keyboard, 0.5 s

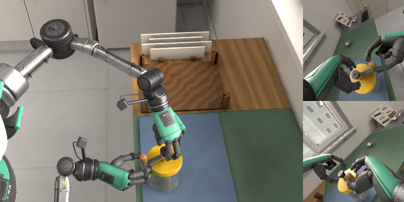R -30 969 631, 73 29 62, 65 2 -76, 34, tips 15 23 124, 24 71 125, 6 72 125, -10 40 66, -21 39 60. L 34 961 671, 0 100 -1, -52 0 85, 43, tips 15 -17 125, 24 -76 125, 6 -76 125, -10 -42 63, -22 -40 56. Base. Camera 1146, 0 74 67, 100 1 0

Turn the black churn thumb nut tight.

L> s1 q48 j1 x1 middle 1 0 0 ring 0 1 2 little 1 0 1
